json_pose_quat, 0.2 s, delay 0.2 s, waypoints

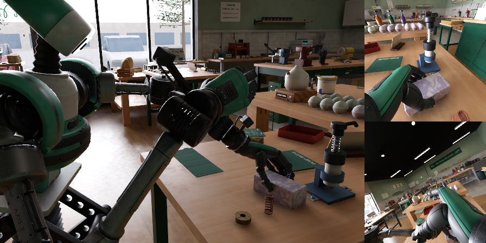R 476 -138 1175, -1 98 -19, 90 10 43, 96, tips 15 -12 123, 21 106 124, 4 106 125, -13 107 122, -28 104 102. L 660 -52 891, 28 -51 -82, -91 -40 -6, 55, tips 16 -12 125, 21 -83 125, 4 -81 125, -13 -78 121, -27 -88 110. Base. Camera 375 -750 1269, 3 96 -27, 100 -4 -2
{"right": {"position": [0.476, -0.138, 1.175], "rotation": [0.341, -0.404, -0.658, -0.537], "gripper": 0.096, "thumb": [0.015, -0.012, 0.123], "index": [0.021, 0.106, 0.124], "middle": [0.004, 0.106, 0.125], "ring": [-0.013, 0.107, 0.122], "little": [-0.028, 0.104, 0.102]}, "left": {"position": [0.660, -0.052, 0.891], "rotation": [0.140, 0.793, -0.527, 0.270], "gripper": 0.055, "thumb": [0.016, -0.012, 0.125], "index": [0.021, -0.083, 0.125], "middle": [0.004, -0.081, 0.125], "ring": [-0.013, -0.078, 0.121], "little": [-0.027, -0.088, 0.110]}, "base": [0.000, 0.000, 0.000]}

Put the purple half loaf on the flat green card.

{"left": {"position": [0.660, -0.052, 0.921], "rotation": [0.139, 0.793, -0.528, 0.270], "gripper": 0.040, "thumb": [0.017, -0.044, 0.117], "index": [0.021, -0.065, 0.122], "middle": [0.004, -0.069, 0.123], "ring": [-0.012, -0.074, 0.121], "little": [-0.027, -0.089, 0.110]}}
